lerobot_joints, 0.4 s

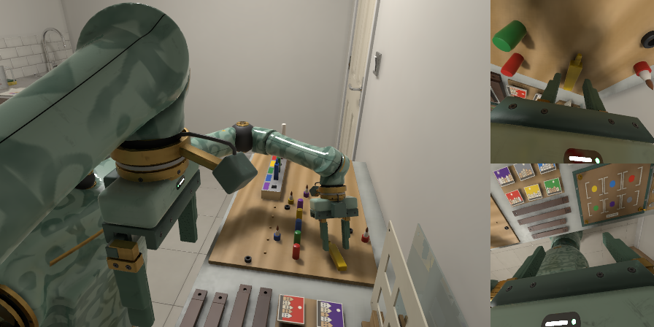R joints 157 39 -87 106 -96 141 -158, 377 -164 341, 0 0 -100, 0 -100 0, 110. L joints 109 58 -93 90 131 -82 -20, 608 277 45, 14 -41 -90, 95 31 1, 42. Torso joints 160. Base. Camera 512 -404 590, -18 88 -43, 98 20 -1
{"right_j1.pos": 157.4, "right_j2.pos": 39.4, "right_j3.pos": -87.3, "right_j4.pos": 106.2, "right_j5.pos": -95.8, "right_j6.pos": 140.6, "right_j7.pos": -157.9, "right_grip.pos": 100, "left_j1.pos": 109.3, "left_j2.pos": 58.0, "left_j3.pos": -92.6, "left_j4.pos": 90.3, "left_j5.pos": 130.9, "left_j6.pos": -81.8, "left_j7.pos": -19.6, "left_grip.pos": 39, "t1.pos": 160.2, "forward.pos": 0.0, "left.pos": 0.0, "turn_left.pos": 0.0}

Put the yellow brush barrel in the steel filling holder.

{"right_j1.pos": 157.4, "right_j2.pos": 39.5, "right_j3.pos": -87.3, "right_j4.pos": 106.2, "right_j5.pos": -95.8, "right_j6.pos": 140.6, "right_j7.pos": -157.9, "right_grip.pos": 100, "left_j1.pos": 107.2, "left_j2.pos": 57.9, "left_j3.pos": -92.6, "left_j4.pos": 90.3, "left_j5.pos": 129.1, "left_j6.pos": -79.6, "left_j7.pos": -20.8, "left_grip.pos": 39, "t1.pos": 160.2, "forward.pos": -0.1, "left.pos": 0.0, "turn_left.pos": 0.0}
